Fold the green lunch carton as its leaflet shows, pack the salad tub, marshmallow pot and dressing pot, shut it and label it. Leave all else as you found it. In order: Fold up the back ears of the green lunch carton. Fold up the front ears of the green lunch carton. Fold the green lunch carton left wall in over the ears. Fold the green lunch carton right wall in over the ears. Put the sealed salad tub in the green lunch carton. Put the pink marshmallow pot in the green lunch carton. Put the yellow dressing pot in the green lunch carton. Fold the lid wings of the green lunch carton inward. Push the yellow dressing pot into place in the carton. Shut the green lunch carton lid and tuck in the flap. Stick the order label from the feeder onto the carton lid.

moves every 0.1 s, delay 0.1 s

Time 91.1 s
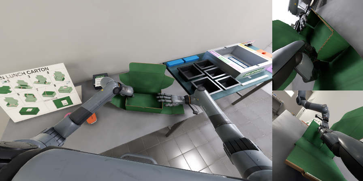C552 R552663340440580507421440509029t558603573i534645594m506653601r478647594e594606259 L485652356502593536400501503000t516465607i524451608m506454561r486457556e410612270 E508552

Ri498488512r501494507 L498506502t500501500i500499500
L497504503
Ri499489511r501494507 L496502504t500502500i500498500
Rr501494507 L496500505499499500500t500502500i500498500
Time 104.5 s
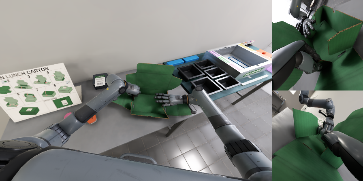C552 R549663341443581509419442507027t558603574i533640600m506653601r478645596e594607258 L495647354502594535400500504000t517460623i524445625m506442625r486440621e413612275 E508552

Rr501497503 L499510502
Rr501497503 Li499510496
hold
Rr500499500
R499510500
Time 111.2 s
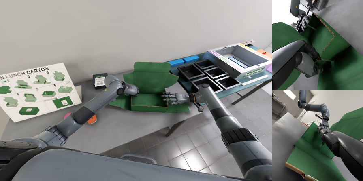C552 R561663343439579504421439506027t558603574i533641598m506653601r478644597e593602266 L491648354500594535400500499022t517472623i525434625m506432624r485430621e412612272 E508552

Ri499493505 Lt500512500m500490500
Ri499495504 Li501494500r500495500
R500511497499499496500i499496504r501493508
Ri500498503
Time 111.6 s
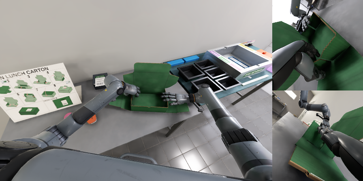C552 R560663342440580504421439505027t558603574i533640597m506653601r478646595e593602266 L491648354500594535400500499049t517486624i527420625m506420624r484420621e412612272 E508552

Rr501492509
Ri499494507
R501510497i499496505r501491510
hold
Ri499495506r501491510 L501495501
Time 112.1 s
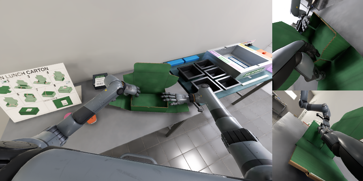C552 R560663342440580504421439505028t558603574i533643595m506653601r478646595e593602266 L491648354500594535400500499050t517486624i527420625m506420624r484420621e412612272 E508552

L501483501500499500500
R501511498i499495507r501490511 L501473501499499500500
R501511499501499496500i499494508 L501470501497499500500
R501511501502499496500i499493509 L500472499494500499500
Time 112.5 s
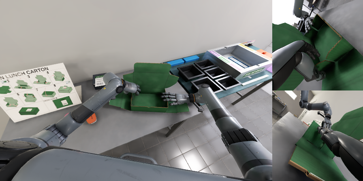C552 R560663342440580505421439505028t558603574i533643595m506653601r478645595e593602266 L491641354500594534400501498050t517486624i527420625m506420624r484420621e411611274 E508552

R501512501502500496500i499490511 L498476495489501497500
R501512501502500496500i499491510 L487482495487502495500
R501512501502500496500r501491509 L468491496488502494500
R500512500502500495500i499491509 L453498498490501493500e481496484
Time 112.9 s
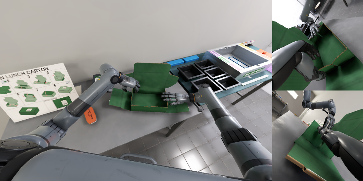C552 R561663344439579509421439502028t558603574i533643596m506653601r478644598e592602267 L489631352504598521400504499050t517486624i527420625m506420624r484420621e409608278 E508552

R500512499r501492508 L448500499492501493500
Rr501493507 L448500498492501493500
Rr501494506 L449499498491500493500
L452503499493500492500
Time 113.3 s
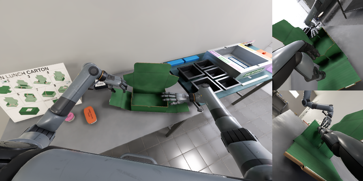C552 R561663345440579511420440501027t558603574i533641598m506653601r478642599e593602267 L468630350515599508401515500050t517486624i527420625m506420624r484420621e401606271 E508552

Ri499493507r501495506 L457510500495501489500
Rr501495505 L462516500497500485500
Ri499494507 L466521500499500483500
Ri499493507r501495506 L474518500500500486500
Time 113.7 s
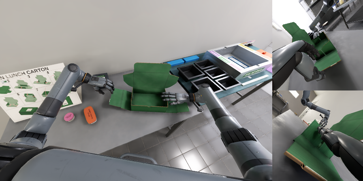C552 R561663345440579511420440501027t558603574i533642597m506653601r478644598e593602267 L449633349532595501405532499050t517486624i527420625m506420624r484420621e397605265 E508552

Ri499494507r501495505 L488510501500500493500
Rr501495506
Rr501495505
Rr501494506
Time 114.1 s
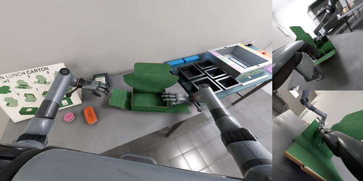C552 R561663345440579511420440501028t558603574i533643596m506653601r478644597e593602267 L442637349545589501411545499050t517486624i527420625m506420624r484420621e399607264 E508552

Rr501494506
Rr501494506
hold
Rr501494506 L500504501500499499500t500496500i500503500m500503500r500504500
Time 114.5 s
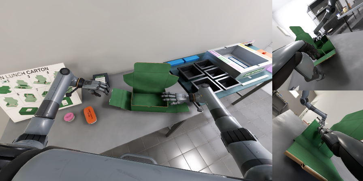C552 R561663345440579510420440501029t558603574i533644595m506653601r478643597e593602267 L442637349544590501410544499050t517486624i527420625m506420624r484420621e398607264 E508552

R501511499502499496500i499491509r501495505 L496517500500496496500t500495500i500505500m500505500
R501510501504499496500r501496505 L495530499500492493500r500504500
R500510502504499496500i499491510 L499534498500492490500t500496500i500502500m500501500
R500510502504500496500 L505530498501493490500t500492499i500504499m500501500
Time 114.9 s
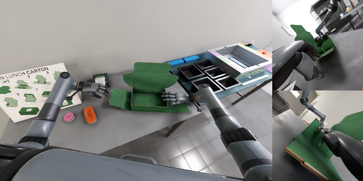C552 R561663345440579513420440499028t558603574i533643596m506653601r478643598e592602267 L441644348549587504413549494042t517482624i526424625m506424624r485424621e400609261 E508552

L511518499t500499500i500502500
L515504500500499499500t500502500i500501500
R501510498r501496505 L516490500500500499500i500499500
Ri499491509 L517482500500500498500i500499500
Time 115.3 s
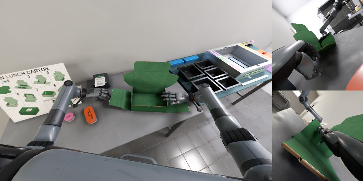C552 R561663346441579516420440497028t558603574i533643596m506653601r478643598e592602267 L445652348557582508419557489037t517479623i526426625m506426624r485425621e405613259 E508552

L518480500500501498500
Ri499492508r501496504 L519480501500501497500m500498501
Rr501497504 L520482501500502497500
L522484501500503496500
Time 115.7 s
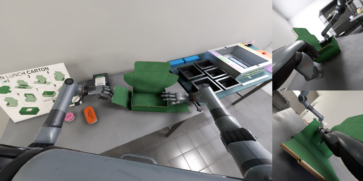C552 R561663346441579516420440497027t558603574i533641598m506653601r478644597e592602267 L452643348560579508421561490039t517482623i526425625m506426624r485425621e405614257 E508552

Ri499494507r501496504 L524486501500504495500m500498501
Ri499494506r501493507 L522488502500505495500
L514493502
Rr501496504 L505498501500501499500
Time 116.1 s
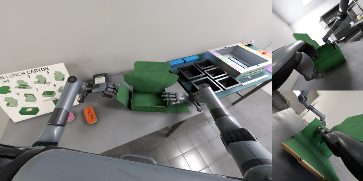C552 R561663346441579516420440497028t558603574i533643596m506653601r478644597e592602267 L461636347566575505425566494040t517482623i526425625m506424625r485425621e408615259 E508552

Lm500500499
Ri499493507
Lm500501499
hold
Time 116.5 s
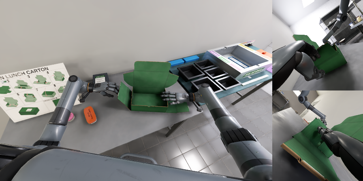C552 R561663346441579515420441498028t558603574i533642597m506653601r478644597e592602266 L462635347567574505426567495040t517482623i526425625m506425624r485425621e408615260 E508552

Ri499494507
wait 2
Rr501496505 L511496501500502500500t500503500i500496500m500496500r500497500
L521492501500504500500t500505500i500495500m500494500r500495500
Rr501496505 L526491501500504500500m500493501
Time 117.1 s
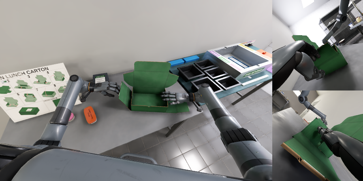C552 R561663346441579515420441498028t558603574i533643596m506653601r478644597e593602267 L465634347567574503426567497043t517483623i526424625m506424624r485423621e409615260 E508552

Rr501496505 L527492501500503500500
Rr501496505 L528494501
L528496500m500498500
L527499499500500501500
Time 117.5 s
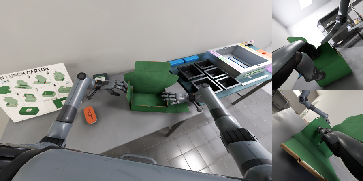C552 R561663346441579516420440497028t558603574i533643596m506653601r478645596e592602267 L477631347567574501426567499050t517486623i527420625m506419625r484420621e412616263 E508552

L526502499500500502500
L525504500500500503500
L523507500500500504500m500501500
L520511500500500505500m500502500
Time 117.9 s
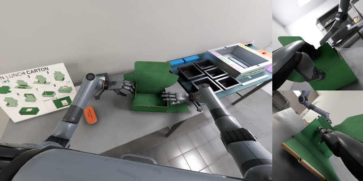C552 R561663346441579516420440497028t558603574i533643596m506653601r478645596e592602267 L487632346564576501424564499051t517487623i526422625m506418625r484420621e415617264 E508552

L518515500500500506500i500498500
Rr501495505 L514518500500500506500i500497500
L510519500500500507500
Rr501495505 L507516500499500511500i500497500
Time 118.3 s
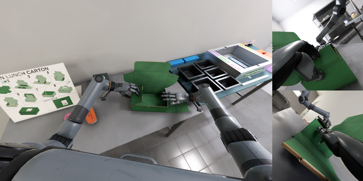C552 R561663346441579516420440497028t558603574i533643596m506653601r478644597e592602267 L494638346558581501419558500051t517487623i527420624m506419625r484420621e417618265 E508552

Rr501496504 L504512501499500514500i500500501m500501500
Rr501496504 L502506501500500509500i500501500m500502500
Rr501496504
Rr501496505 Lm500502500
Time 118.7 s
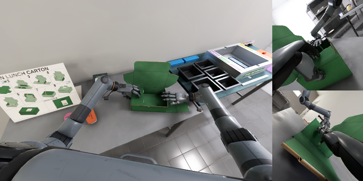C552 R561663346441579515420441498028t558603574i533643596m506653601r478643598e592602267 L495642346546589501411546499051t517487623i527420625m506419625r484420621e416617268 E508552

Rr501495505
Rr501496505 L500503501500500501500t500497500i500503500m500503500r500503500
Rr501497504 L500505502500500504500t500495500i500505500m500505500r500505500
L499508503500500507500m500501500
L500514503503500510500t500499500i500500501r500504500
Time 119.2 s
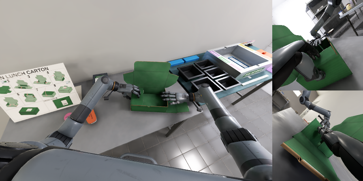C552 R561663346441579516420440497028t558603574i533643596m506653601r478644597e592602267 L495642346544590501410544500048t517485623i526422625m506419625r485422621e416616268 E508552

Rr501496504 L500519503506500513500t500495500i500503500m500502500
Rr501496504 L500520502509500514500
L500519502511499515500t500494499i500505499m500503499
L500518501510499515500t500495499i500505499m500503499r500502499
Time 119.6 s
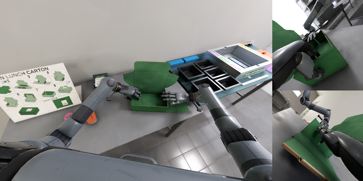C552 R561663346441579515420440497028t558603574i533643596m506653601r478644597e592602267 L494649347528595509404528503042t517481623i526423625m506421625r485425621e415616269 E508552

L500514501509499514500i500505500m500503500
L499510502508498511500t500497500m500502500
L498506502506498509500t500496500i500505500m500502500
L498503502503500506500t500495500i500506499m500503500
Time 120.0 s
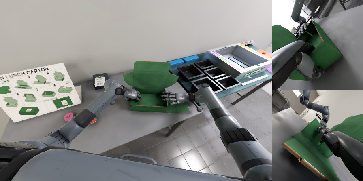C552 R561663346441579515420440498028t558603574i533643596m506653601r478644597e592602267 L494654347509597524400508503034t517476623i526426625m506424624r485427620e414616268 E508552

Ri499493508 L498502502t500494499i499506499m500504500
Lt501493499i499507499m500504500
L499501501t501493499i499507499m500504500r500501500
R500501501500500500500 L500501501t501493499i499508499m500504500
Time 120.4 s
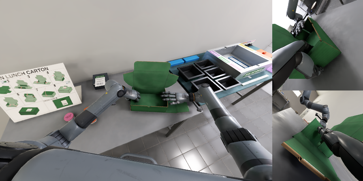C552 R561663346441579515420440497029t558603574i533644595m506653601r478644597e592602267 L493655348504596526400503503024t517470622i526430624m506428624r485427620e414616268 E508552

Lt500493498i499508498m500504499
Ri499493507 Lt500491497i499508498m500504499r500501500
Ri499493506 Lt501490497m500504499
Ri499494506r501499502 Lt501489497i500505499r500501500
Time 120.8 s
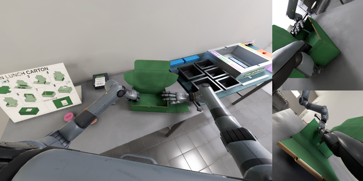C552 R561662346440578515421439498026t558603574i533639601m506653601r478642599e592602267 L492655347504596526400503503015t517467622i525436623m506433623r485428620e414615267 E508552

R501504499i499496504 Lt501489497i500505499m500503500r500501500
R501506498500500498500i499498502r501499501 L502499500t501489497i500506499r500501500
R502512496501500495500i499499501r501499501 L503499499t501487496i499508498m500503500r500502500
R502515495501499494500i500499501 L503499498t502486495i499508498m500503499
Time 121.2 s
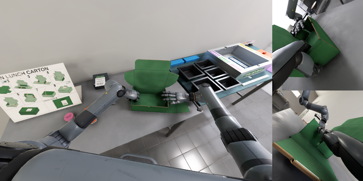C552 R561662346440578515420439498025t558603574i533637603m506653601r478644598e592602266 L492655348504596526400503503010t517464621i525438623m506436623r485429620e414615267 E508552

R502514495500499495500i500499501 L501499499500501498500t502485495i499509498m500504499r500502500
Ri499499501r501496505 L499499500499501497500t502485495i499508498r500502500
Rr501495506 L499500500499501498500t502485494i499509497m500504499
L499500500500501498500t503484494i499512496m500505499r500502500
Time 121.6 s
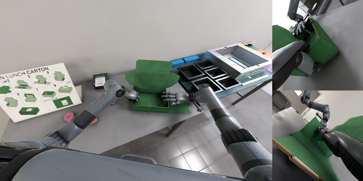C552 R561664346442580516419442497028t558603574i533643596m506653601r478648593e593603266 L492655347506596526400505503005t517461621i525440624m506438623r485432620e414615267 E508552

Rr501494508 L500499500500501496500t503483493i499513495m500506498r500502500
Rr501494508 L500499500500501496500r500502500
Rr501493509 L500500501500501497500t503482492i499513495m500507497r500502500
L500500501500501498500r500502500
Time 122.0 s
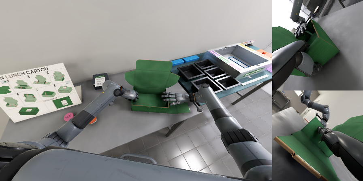C552 R561664346442580516419442497028t558603574i533644595m506653601r478649591e593603266 L492654347511596526401510505004t517460621i525440624m506439624r486434620e413615266 E508552

Rr501491511 L500500501500501498500
Ri499496505r502490512 L500500501500501498500
Ri499496505r502490512 L500500501500500498500i499514495r500502500
Ri499496505r502489513 L500500501500500498500
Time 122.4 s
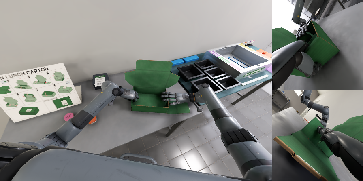C552 R561664346442580516419442497028t558603574i533643595m506653601r478648592e593603266 L492654347514596526401513506004t517460621i525440624m506439624r486436620e412615266 E508552

R500511497r502488513
Rr502488513
Ri499496505
Rr502488512 Lt503483493r500503499
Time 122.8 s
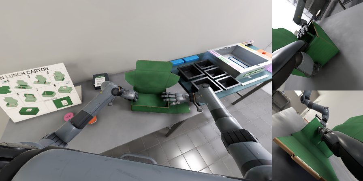C552 R561663346442580516419441497028t558603574i533643596m506653601r478645596e593603266 L492654347516595526401515506004t517460621i525440624m506439624r486436621e412615265 E508552

R501508495497500496500r502488512
R502498491493500496500i499496504r502488512
R504489488490501496500i499497503 L500501501501500499500
R506480488490501496500i499497503 L501504501505501498500
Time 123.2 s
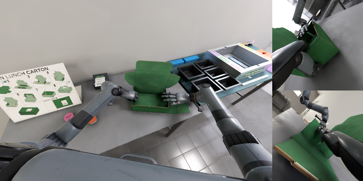C552 R562662344442581513419442499027t558603574i533641599m506653601r479641601e594603263 L492654347516595526401515506004t517460621i525441624m506439624r486437620e412615265 E508552

R511474489492501495500i500502498r501497503 L502507501508502497500
R518470492495502491500i500503497r500505496 L502508501510502497500
R523468494498502488500i500504496r499510490e526482482 L502509501510502497500
R525469495499502487500r499509490e526479484 L502512501510502497500
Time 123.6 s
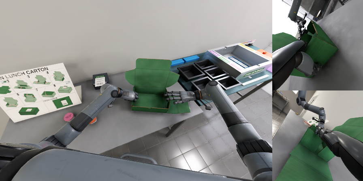C552 R567652339450587504414450508027t558603574i533641599m506653601r479635607e602600255 L492656348520591535402518510004t517460621i525441624m506439623r486437620e412616262 E508552

R521475496499502489500 L502513502508502498500
R511487499499501494500i500501499r500503497 L501513502504501499500
Ri500501498 Lt503481492m500506498
hold
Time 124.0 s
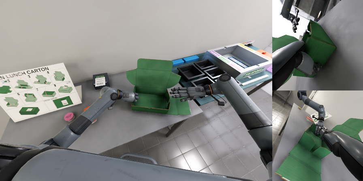C552 R576641337464593505407464510028t558603574i533643596m506653601r478644597e611593250 L493656349524587543403520514004t517460621i525441624m506439623r486436620e411617260 E508552

hold
Ri500501498
Ri500501498
R501502504i500502497
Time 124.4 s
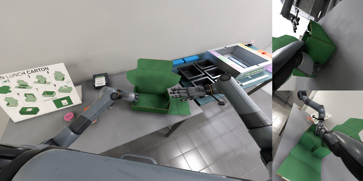C552 R576641337464593504407464510027t558603574i533641599m506653601r478645597e611593250 L493656349524587543403520514004t517460621i525441624m506439624r486436620e411617260 E508552

R502502504i500502497
hold
hold
R511509499498505495500 L501516503503503500500
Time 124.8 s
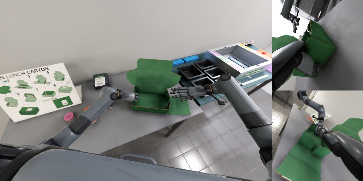C552 R576641338464593504407464510027t558603574i533641599m506653601r478645597e610593251 L493656349524587543403520514004t517460621i525441624m506439624r486436620e411617260 E508552

R520515497498509490500 L502519505503506500500t503486494i499511496m500505498r500502500
R515511498499507492500 Lt502489496i499509497m500504499
R506505502 Lt502491497i499507498m500503499r500501500
Lt501492498m500502499r500501500
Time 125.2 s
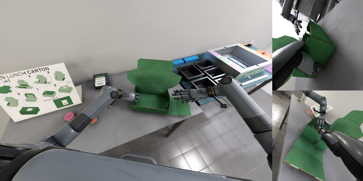C552 R582645336474596506406473519027t558603574i533640600m506653601r478645597e612592247 L494656350526587542404520519004t517461621i525442624m506440624r486437621e411616264 E508552

Lt501493498i500505498
R500502503 Lt501493498m500501499
Lt501493498i500504499m500501500
Lr500501500
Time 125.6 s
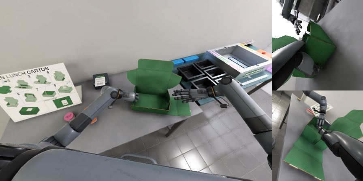C552 R582645336474596506406474519027t558603574i533640600m506653601r478645597e613592247 L494656350527587542404520519005t517463622i525442624m506440623r486438621e411616263 E508552

R500503504 Lt501494498
Lm500501500
hold
hold
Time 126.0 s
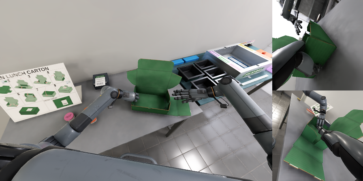C552 R582646336474596506406474519027t558603574i533640600m506653601r478645597e612592247 L494656350527587542404520519006t517463622i524442624m506440624r486438621e411616263 E508552

L499513504t501491498i500505498m500501499r500502500
L499509504t502483494i499509496m500504498r500503499
L499505504t503479492i499512495m500505498
L499502503t503478491i499513495m500506498r500504499
L499503502
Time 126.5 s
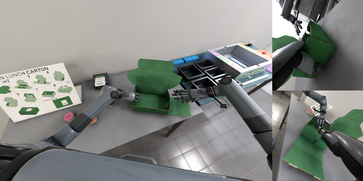C552 R582646336474596505406474519027t558603574i533640600m506653601r478645597e612592246 L494656349526587542404520519005t517462622i524442624m506440624r486438621e411616262 E508552

L499506502
L499508501
L499510501
L499511501
